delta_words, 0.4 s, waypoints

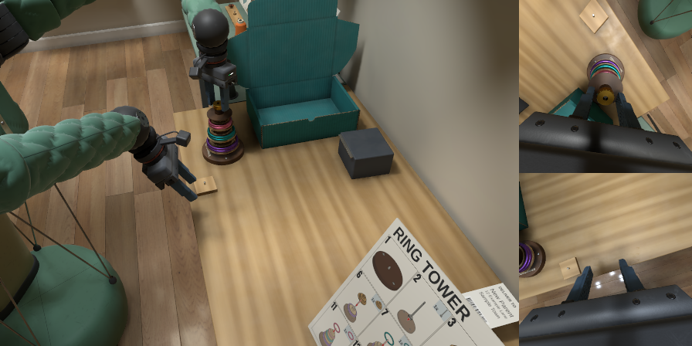R -175 691 707, 49 87 7, 15 0 -99, 48. L -127 647 982, 0 100 -1, -77 0 63, 39. Base. Camera 816, -2 68 74, 100 2 0

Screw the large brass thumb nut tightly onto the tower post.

R right 0 ccw 1 L right 0 ccw 9 B500500500
